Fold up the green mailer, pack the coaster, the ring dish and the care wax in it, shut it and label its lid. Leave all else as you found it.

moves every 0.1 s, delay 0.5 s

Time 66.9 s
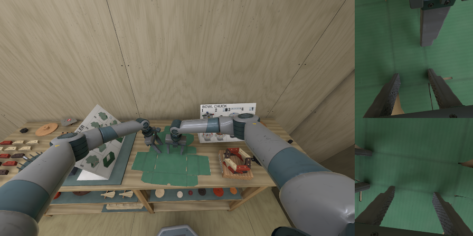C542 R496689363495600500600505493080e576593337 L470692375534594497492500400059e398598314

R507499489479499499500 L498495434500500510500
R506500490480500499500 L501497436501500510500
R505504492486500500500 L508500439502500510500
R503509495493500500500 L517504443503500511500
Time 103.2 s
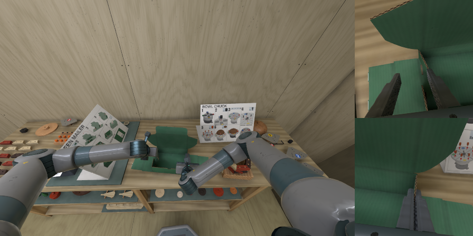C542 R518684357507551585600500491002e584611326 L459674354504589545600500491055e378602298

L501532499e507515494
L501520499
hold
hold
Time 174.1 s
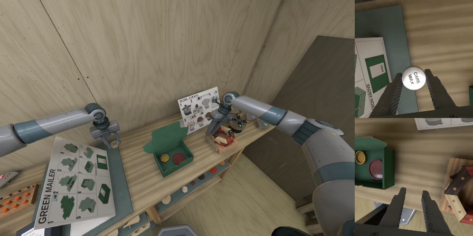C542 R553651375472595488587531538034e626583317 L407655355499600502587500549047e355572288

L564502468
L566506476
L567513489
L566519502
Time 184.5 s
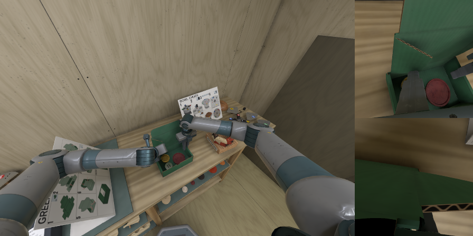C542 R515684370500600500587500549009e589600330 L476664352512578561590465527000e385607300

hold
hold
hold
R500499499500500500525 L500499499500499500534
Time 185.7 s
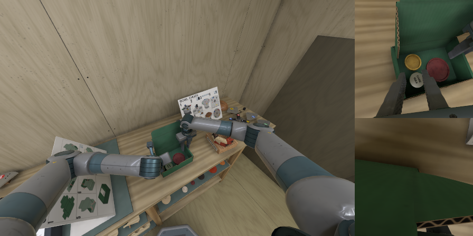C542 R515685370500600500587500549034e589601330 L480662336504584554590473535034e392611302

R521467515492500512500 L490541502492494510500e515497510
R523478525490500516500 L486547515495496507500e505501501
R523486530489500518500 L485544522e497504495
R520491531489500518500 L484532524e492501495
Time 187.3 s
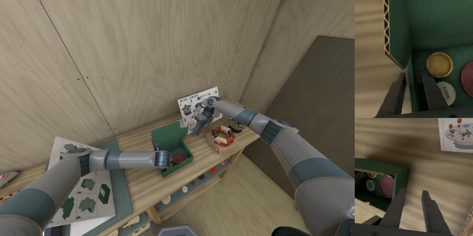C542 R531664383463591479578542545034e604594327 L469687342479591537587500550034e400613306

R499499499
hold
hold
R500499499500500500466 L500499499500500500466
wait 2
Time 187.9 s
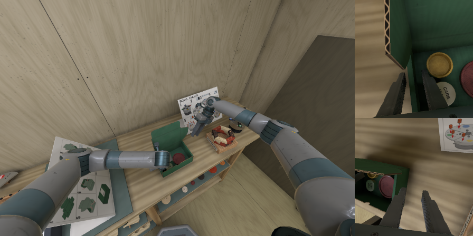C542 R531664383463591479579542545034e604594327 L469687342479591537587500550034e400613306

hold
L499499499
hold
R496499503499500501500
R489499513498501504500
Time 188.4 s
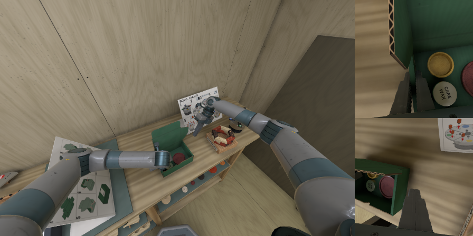C542 R531664383463591479579542545000e604594327 L469687342479591537587500549009e400613306

R481499524497501505500
R474499533497501506500
R469498527498500504500
R466498508499500502500
R468499489e486501504
R473498479
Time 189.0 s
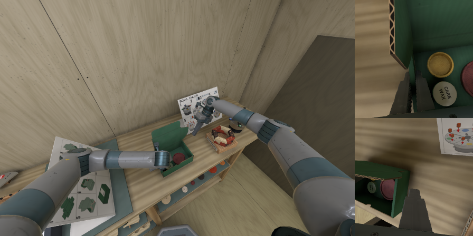C542 R529664386461589478578545544000e601594328 L469687342479590537587500549009e400613306

R485498476504500502500
R501499475510500506500
R512500474516501509500
R513499472519501511500
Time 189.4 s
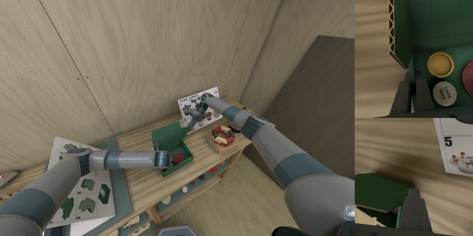C542 R519664393457587475575550542000e586593333 L469687342479591537587500549009e401613305

R505498469520500512500
R495498467520499512500
R486499469519499511500
R482499474519501509500
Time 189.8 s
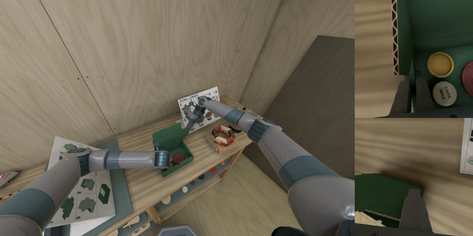C542 R514664385454587481574549546000e593595330 L470687342479591537587500549009e401613305

R478499480517502505500
R473499484512502501500
R467500488507501499500
R465501496503501498500
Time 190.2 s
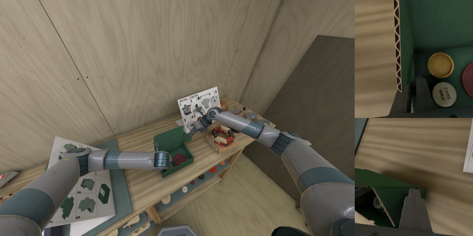C542 R515664375441581505567545559000e617603314 L469687342480590538588500547009e399613306

R472501505502501497500
R479500509502501497500
R486499507501501497500
hold
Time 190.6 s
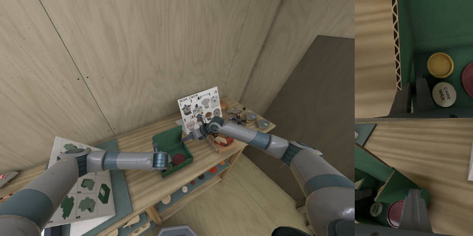C542 R508663371440577522569536563000e619607309 L468687342479591537587500550009e399613306

R502498495499500500500
R513499481497498503500
R520499470497498502500e525494485
R522496465497500498500
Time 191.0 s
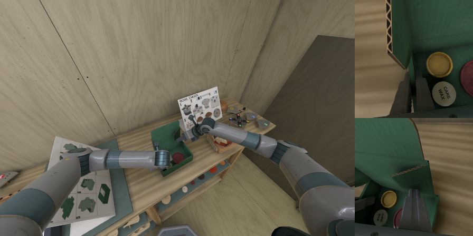C542 R500664372443578524570533563000e613609312 L469687342479591537586500550009e400613306

R525495467499503494500
R532495471500504491500
R531496478501504491500
R520497487
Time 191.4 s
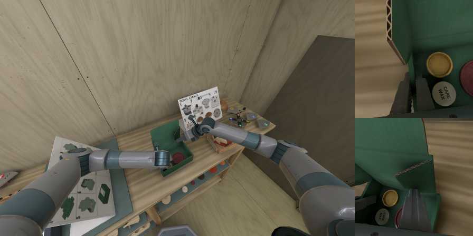C542 R502664369442578522570534563000e613609312 L469687342479591537587500550009e401613306

hold
hold
hold
hold
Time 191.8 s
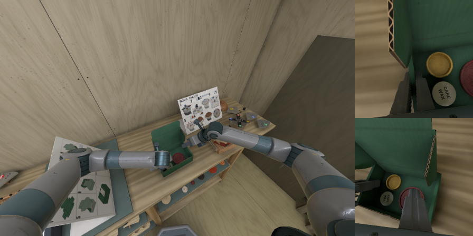C542 R512663359448582523574530560000e622607307 L469687342479591537587500550009e400613306

hold
hold
hold
hold
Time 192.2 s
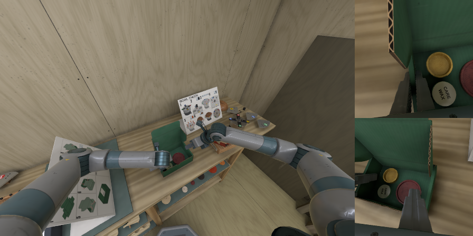C542 R515662357451584524576527559000e625605305 L469687342479591537587500549009e400613306

R512483504497487495539
R524466510495473491500
R528451520494463488500
R522447525493459488500
R511446533492459488500
R501446539492459487500
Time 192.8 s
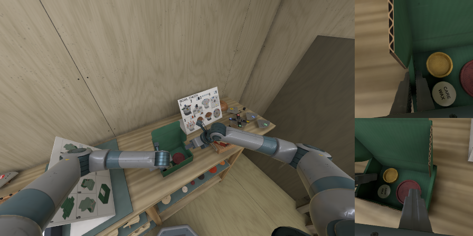C542 R515662357451584523576527560000e625605305 L469687342479591537587500550009e400613306

R491450542492459487500
R484456542493460487500
R477469536494463488500
R471482530495467489500
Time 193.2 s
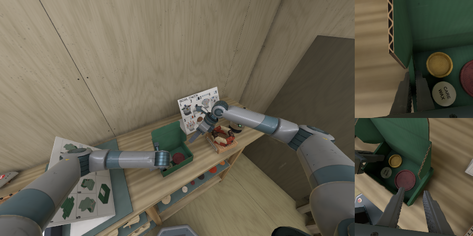C542 R524647364459591498548523585039e623590316 L469687342479591537587500550009e400613306

R467492524496470490500
R465497517496473491500
R465500511497476491500
R463504504498478492500
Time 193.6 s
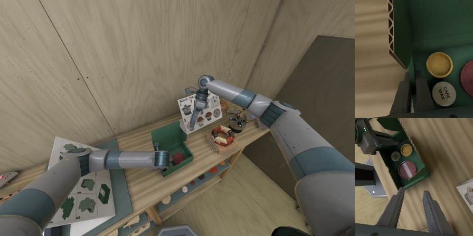C542 R522631379480594473507529596039e599576334 L469687342479591537587500549009e400613305

R456508490498478492500
R452511477498480493500
R461508468499486495500
R478504466e503503500
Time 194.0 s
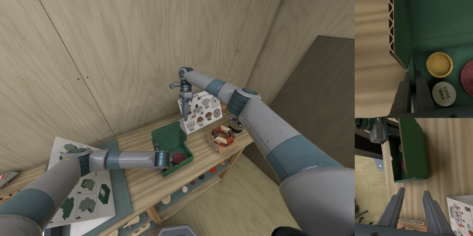C542 R511628388501593463476536590039e566567343 L469687342479591537587500550009e401613305

R494504463e531499507
R501507459e536496508
R500513458e531495505
R496516462e518498503
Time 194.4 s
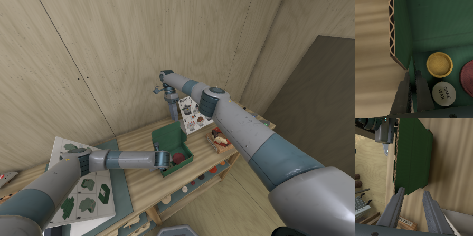C542 R496631384518591462458542580039e536565341 L470687342479591537587500549009e401613305

R491520468
R488522475
R490522484
R493521493
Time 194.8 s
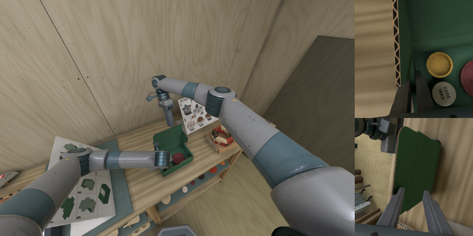C542 R492633372521591464455542579039e542565342 L469687342479590537587500549009e401613305

R495519501
R495517504
R496513504
hold
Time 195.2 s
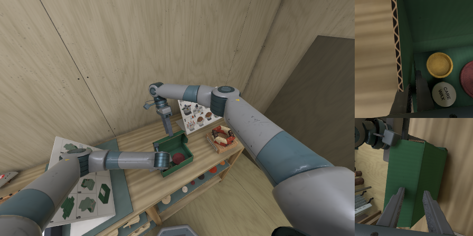C542 R489639363522590463455543578040e546566343 L469687342479590538587499549009e400613306

hold
hold
hold
R500503499501501501491 L501499500500500500525
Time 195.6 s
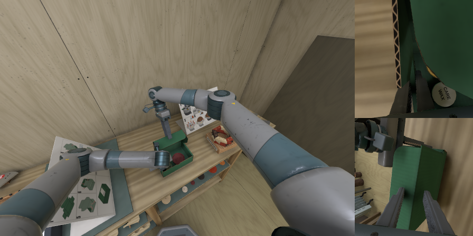C542 R487644364522590463455543578040e543569342 L469687342479590537587500550009e401613306

hold
hold
hold
hold
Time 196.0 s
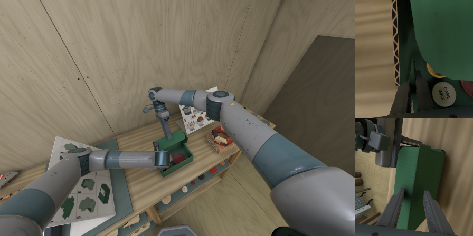C542 R487645364522590463455543578040e543569342 L469687342479590537587500550009e401613306

R501505497503501502500 L505492489
R503509493506501504500 L513481474499501499500
R504509492507501504500 L516464466497501498500e505494506
R503507494 L513450470494501497500e501482513
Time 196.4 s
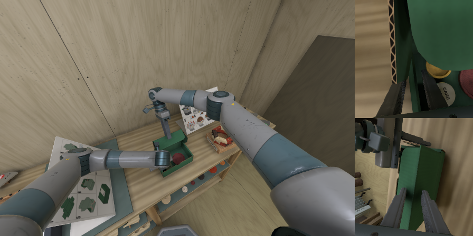C542 R487645364522590463455543579032e543569342 L469687342479590537587500550034e401613306

R502504497 L500445476492500496500e489461520
L485450476491500495500e474448518
L468458474490500495500e457450505
L455465470489500495500e443459488
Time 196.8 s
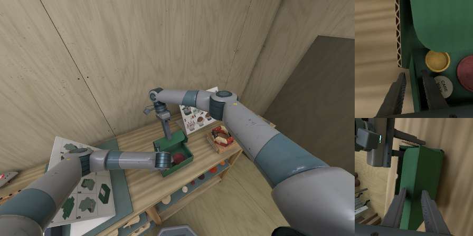C542 R488646362520592466455539580032e546569342 L472683337480591536587500549034e402613306

R503503496505500503500 L448469473489500494500
R506505490512500507500 L445471480491499493500
R510507484518500510500 L445472493495499492500
R512509481520500511500e556498499 L445472506499499492500
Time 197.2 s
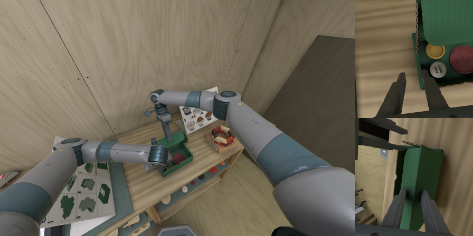C542 R488647361518593468455537581032e550570343 L469664327485595527587499549034e395599311

R512511481520500512500e551500497 L445470513501500492500
R512512482520500512500 L444468514502499492500
R511514482520501512500 L444466508503499492500
R511515483520501512500 L445464502503499492500
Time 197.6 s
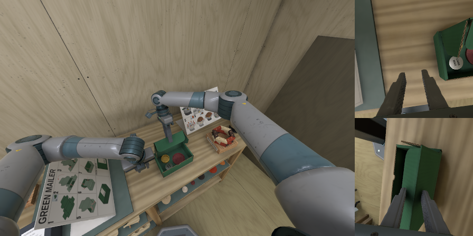C542 R489648360514596476453528584032e556569343 L454655320492598518587498549034e378590304

R510517483519500511500 L447463495503500492500
R511520483519500511500 L448461489503500492500
R509520486519500512500 L450461483503499492500
R508520488519500512500 L452461477503499492500
